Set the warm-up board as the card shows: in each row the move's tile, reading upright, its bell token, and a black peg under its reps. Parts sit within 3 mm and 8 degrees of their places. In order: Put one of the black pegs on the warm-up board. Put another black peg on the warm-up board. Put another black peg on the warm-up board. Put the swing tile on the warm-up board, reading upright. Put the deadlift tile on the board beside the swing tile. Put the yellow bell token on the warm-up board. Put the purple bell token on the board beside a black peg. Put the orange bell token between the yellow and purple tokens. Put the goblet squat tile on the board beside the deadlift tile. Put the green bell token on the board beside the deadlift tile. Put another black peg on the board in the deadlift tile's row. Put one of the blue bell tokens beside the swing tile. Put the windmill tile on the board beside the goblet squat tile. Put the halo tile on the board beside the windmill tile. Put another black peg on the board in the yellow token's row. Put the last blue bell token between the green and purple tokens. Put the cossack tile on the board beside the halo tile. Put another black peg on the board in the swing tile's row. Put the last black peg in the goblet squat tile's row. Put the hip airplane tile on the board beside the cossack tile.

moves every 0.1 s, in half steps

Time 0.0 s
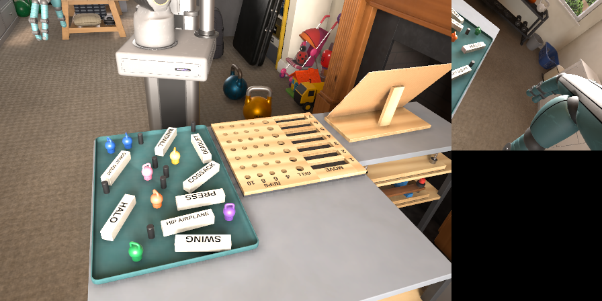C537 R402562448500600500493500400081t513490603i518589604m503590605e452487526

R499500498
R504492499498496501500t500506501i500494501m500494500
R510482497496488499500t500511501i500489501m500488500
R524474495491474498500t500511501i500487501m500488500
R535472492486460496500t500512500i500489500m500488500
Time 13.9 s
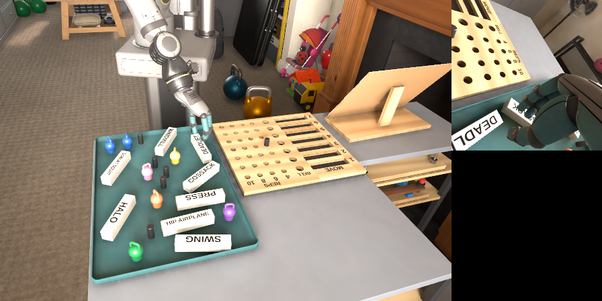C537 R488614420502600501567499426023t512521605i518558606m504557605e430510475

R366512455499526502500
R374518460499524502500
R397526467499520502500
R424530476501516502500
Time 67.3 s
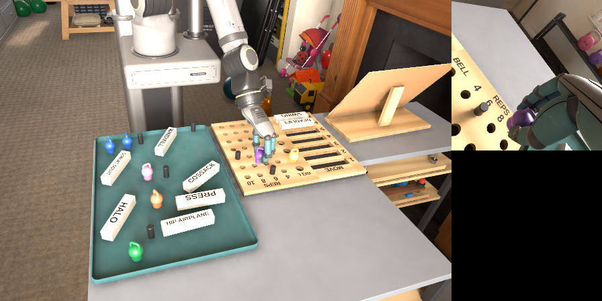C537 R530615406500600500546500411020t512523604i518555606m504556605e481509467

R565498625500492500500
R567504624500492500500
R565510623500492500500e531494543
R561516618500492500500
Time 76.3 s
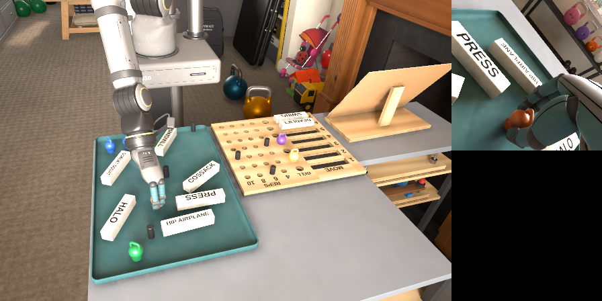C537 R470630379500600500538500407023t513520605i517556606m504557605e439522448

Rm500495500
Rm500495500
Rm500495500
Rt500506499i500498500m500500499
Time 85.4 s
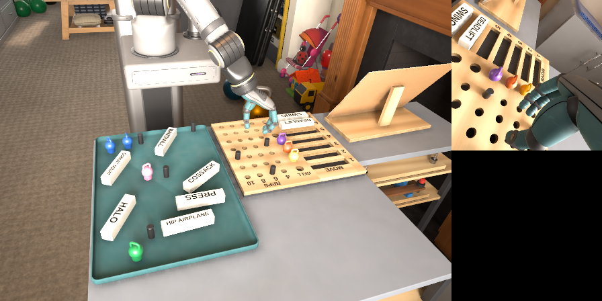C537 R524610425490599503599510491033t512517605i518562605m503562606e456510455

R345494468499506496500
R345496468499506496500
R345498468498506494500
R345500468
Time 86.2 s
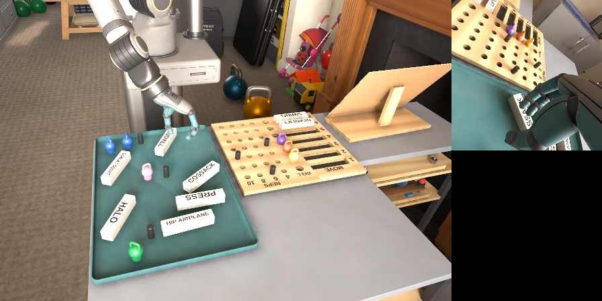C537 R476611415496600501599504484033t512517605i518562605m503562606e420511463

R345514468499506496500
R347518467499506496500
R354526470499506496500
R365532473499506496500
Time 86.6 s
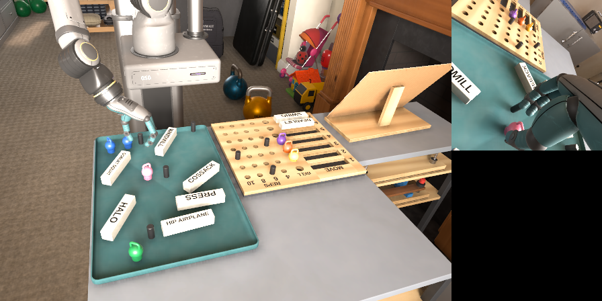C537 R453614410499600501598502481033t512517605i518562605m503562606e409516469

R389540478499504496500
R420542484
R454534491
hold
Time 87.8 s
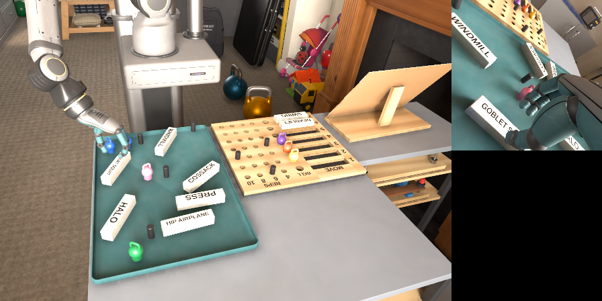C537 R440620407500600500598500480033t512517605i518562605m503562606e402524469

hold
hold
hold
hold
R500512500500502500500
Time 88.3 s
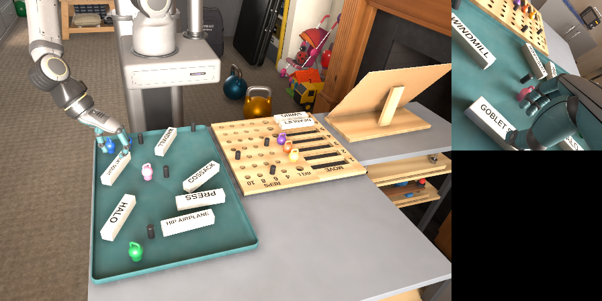C537 R440620407500600500598500480033t512517605i518562605m503562606e402524469

R500524500
R500540500
R500548500
R500546500
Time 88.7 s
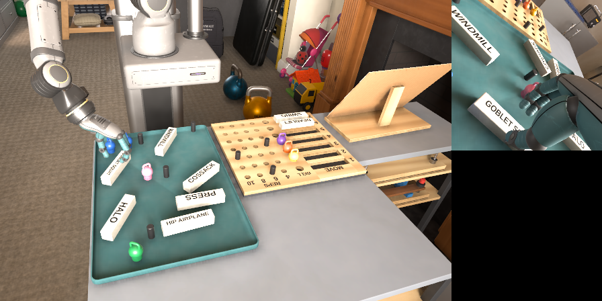C537 R440625407500600500598500479033t512517605i518562605m503562606e402527468

R501538502t500504500i500497500m500496500
R500524500t500506500i500495500m500494500
R500514500t500506500i500495500
Rt500506500i500495500m500494500
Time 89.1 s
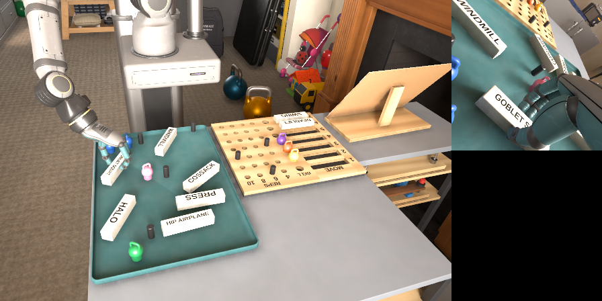C537 R440630407500600500598500479023t513521605i518558605m503557606e401531467

R500502500t500505500i500495500m500494500
Rt500501499i500499500m500499499
Rt501506498i500497499m500498498
Rt501512496i500495498m500497498
Rt501514496i499493497m500495498
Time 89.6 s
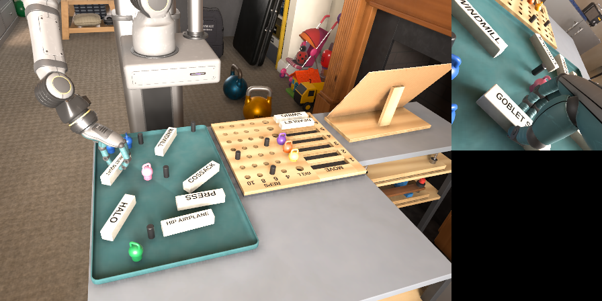C537 R440630408500600500598500479020t513523604i518556605m503556605e401531467

R500496500i499493498
R500482500t501512497
R502462501
R516440506500504500500i500492498
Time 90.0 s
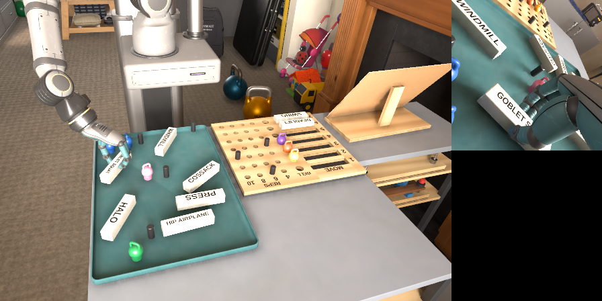C537 R440628408500600500598500479019t513524604i517556605m503556605e401529467

R535428513500508500500
R569434524500516500500
R600450538500524500500
R624468545500530500500
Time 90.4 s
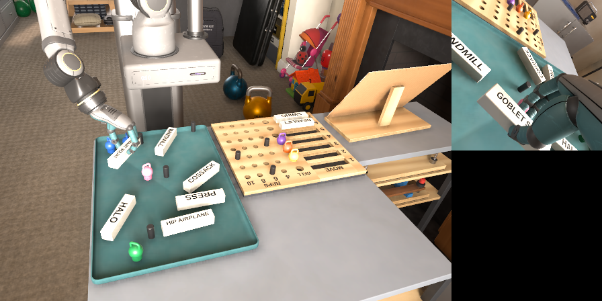C537 R448618410500600500596500472019t513524604i517556605m503556605e405520471

R633478551499532498500
R636486554499534498500
R636490554499534498500
R636492554500534500500
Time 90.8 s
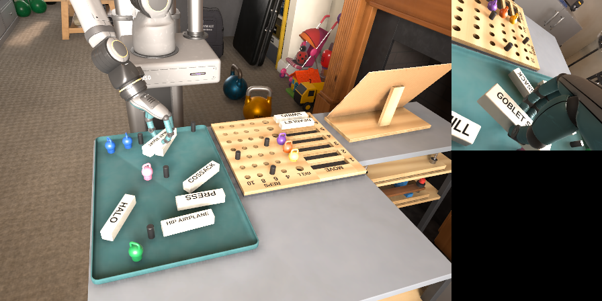C537 R469615418500600500590500456019t513524604i517556605m503556605e412511470

R636492554500532500500
R638494554500532500500
R638496554500532500500e604476464
R638496552500534500500e612484463
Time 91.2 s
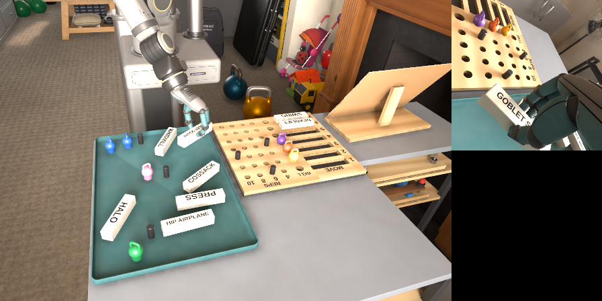C537 R491614427500600500580500441019t513524604i517556605m503556605e427506465

R636498552500534500500t500512497e617492466
R636498552500534500500
R636500554499532498500
R638500554499532498500e621522473
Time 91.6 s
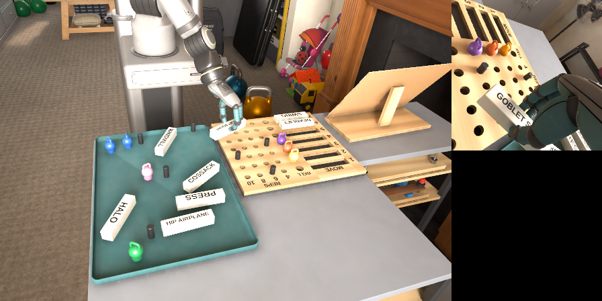C537 R512614435500600500568500427019t512524604i517556605m503556605e446505460

R638502554499532498500e617534474
R638504554500534500500e618546476
R637506556500534500500
R637508556500534500500
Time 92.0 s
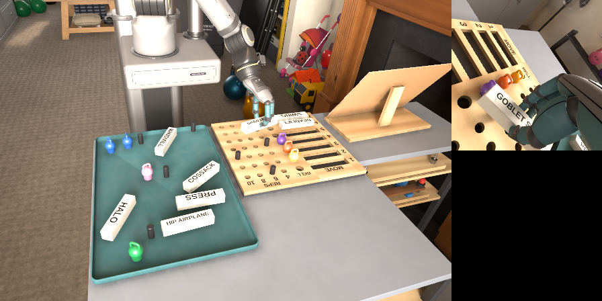C537 R534615443500600499554499416019t512524604i517555605m503556605e464511456

R635510557500532500500
R633514555502532499500
R628516553502530499500
R611522545500526500500e599576525
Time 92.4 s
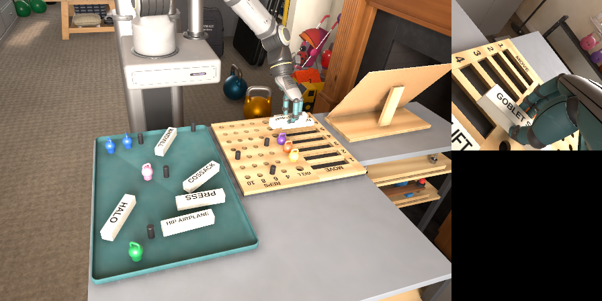C537 R555617451500600500538500408019t512524604i517555605m503556605e483521458

R587528535500522500500
R554530522
R528526511
R509518504
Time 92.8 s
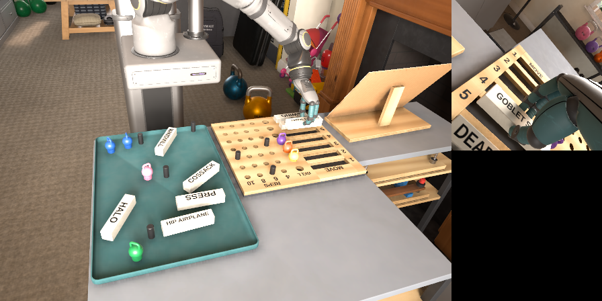C537 R567621456499600500529500404019t512524604i517555605m503556605e494531461

hold
R499504498499500498500
R498500499
hold
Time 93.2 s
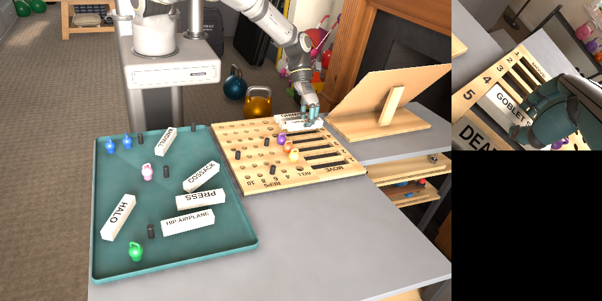C537 R567623456500600500529500404019t512524604i517555605m503556605e495532461

hold
R498504501500498500500
R498510501500496500500
R496514501
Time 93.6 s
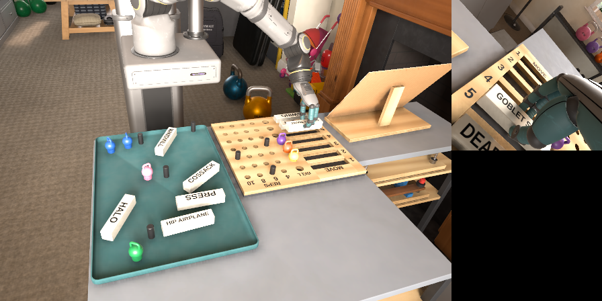C537 R567624456500600500530500405019t512524604i517555605m503556605e495532461

R498516499
R498514499
R500512500
R498510501
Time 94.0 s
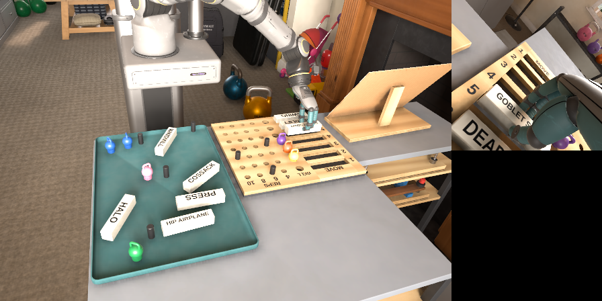C537 R567626456500600500531500405019t512524604i517555605m503556605e495533461

R498508501
R498508499
R499508498
hold
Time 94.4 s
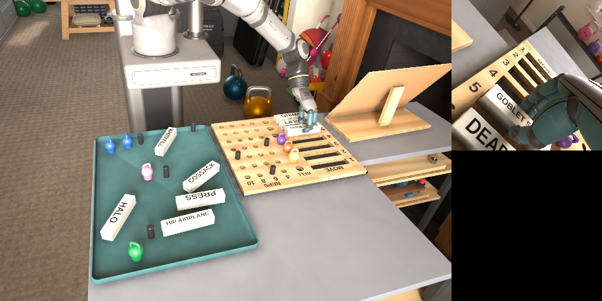C537 R567628456500600500531500405019t512524604i517555605m503556605e495534461

hold
hold
R498498501
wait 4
R496498499
hold
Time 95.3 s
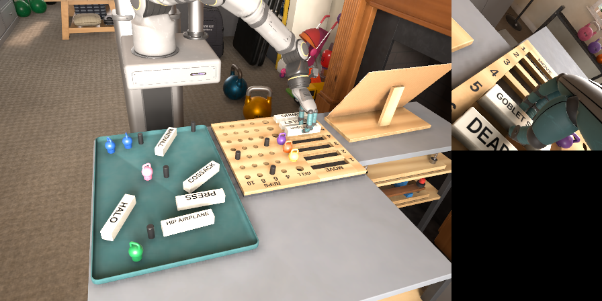C537 R567628456500600500531500405019t512524604i517555605m503556605e496534461

hold
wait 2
Rt500506498i500496499m500498499
Rt499500500i500499500m500499500
Rt500499500i500501500m500501500
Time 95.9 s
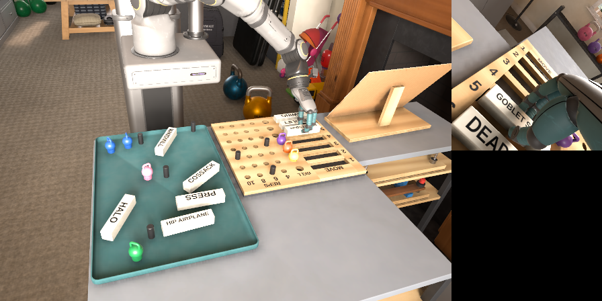C537 R566628456500600500531500405021t512522605i518556605m503556605e495534461

Rt500499500i500502500m500502500
Rt500499500i500503500m500503500
Rt500498500i500503500m500503500
Rt500497500m500503500
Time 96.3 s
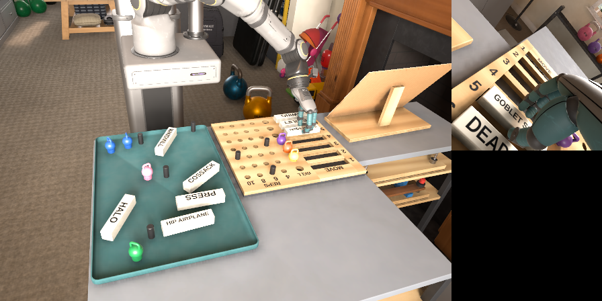C537 R566628456500600500531500405026t512520605i518559605m503559605e495534461

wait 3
Rt501499500
hold
Rt501498500
hold
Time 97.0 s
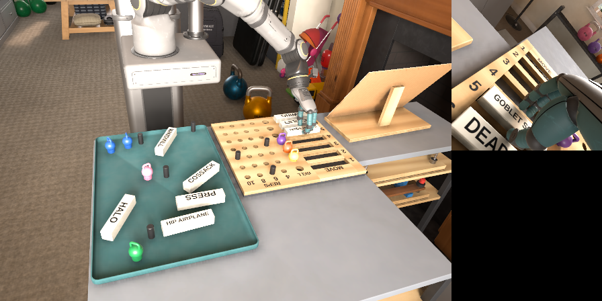C537 R566628456500600500531500405029t513519604i518560605m503561605e495534461

hold
R491486492t500498500
R482472480500502500500t500495500i500503500m500503500
R460460455500506500500t500495500i500504500
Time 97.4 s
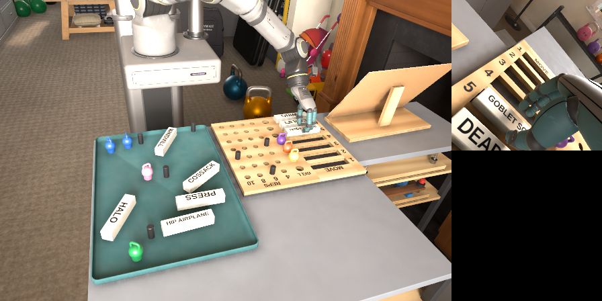C537 R565626455500600500530500405033t513516604i518561605m503562605e494533460

R439456432500510500500t500498500i500503500m501502500
R418458411500512500500
R405464396500514500500
R399470388500516500500e414456469
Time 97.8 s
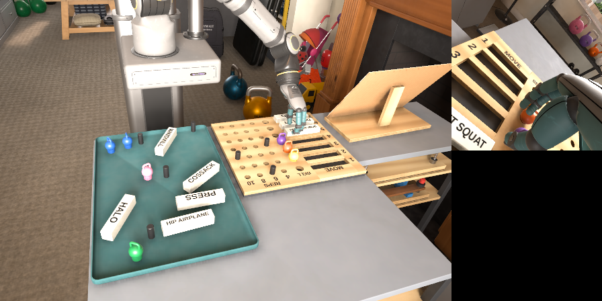C537 R553619441500600500524500403036t513515604i518563605m504563605e485525456

R396476384500516500500e415464473
R393480383500516500500e416468476
R393484383500516500500e420472484
R393486383500516500500e425476486
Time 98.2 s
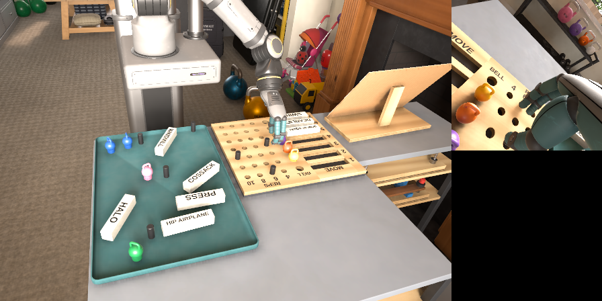C537 R537616423501600500516500401036t513515604i518563605m504563605e472519452

R393488383500516500500e430482489
R393490383500516500500e433488490
R393492383500516500500e437494491
R393494383500516500500e443500490
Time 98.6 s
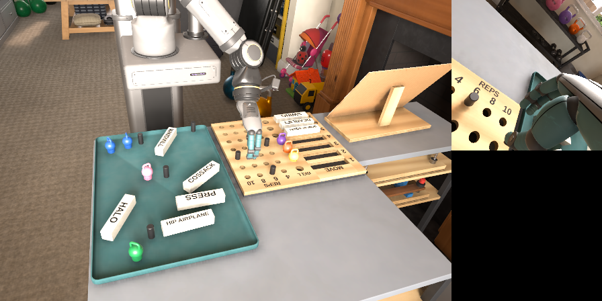C537 R521615405501600500507500400036t513515604i518563605m504563605e461517451

R393494383500516500500e447506488
R393496383500516500500
R393498383500516500500
R393498383498516501500
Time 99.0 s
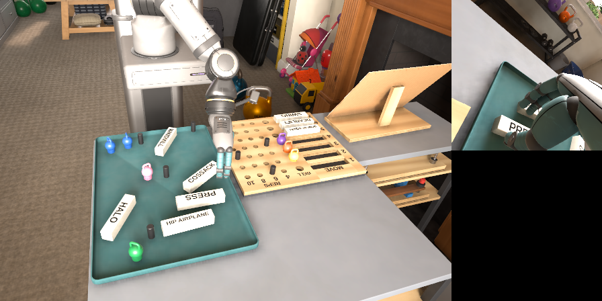C537 R504615387500600500499500400036t513515604i518563605m504563605e453518449

R393500383498516501500
R393502383498516501500
R393504383500516500500
R393506383500516500500
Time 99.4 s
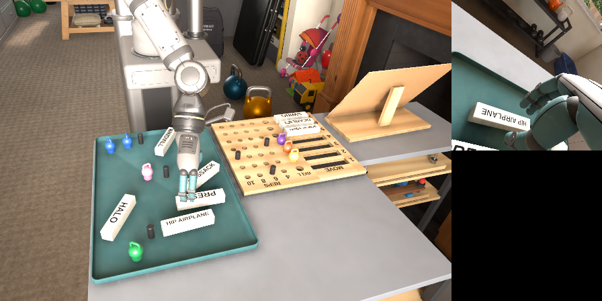C537 R488615368500600500490500401036t513515604i518563605m504563605e447523446

R393508383500516500500
R399512388498514501500
R405516394498514501500
R421522413498512501500
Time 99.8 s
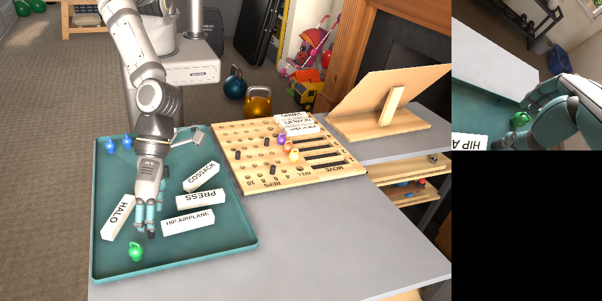C537 R473617351500600500482500402036t513515604i518563605m504563605e444535442

R437524433
R461520459500506500500
R479512479
hold
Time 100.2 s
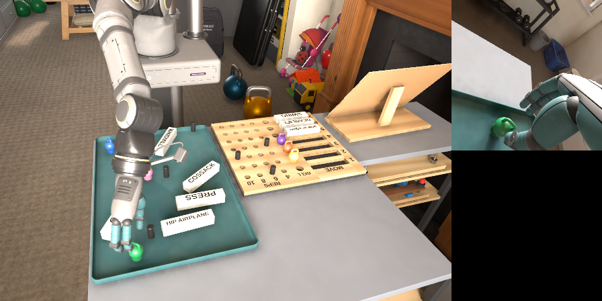C537 R466620344500600500479500402036t513515604i518563605m504563605e444545440

hold
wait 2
R500510500
R500522500498500501500
R500538500
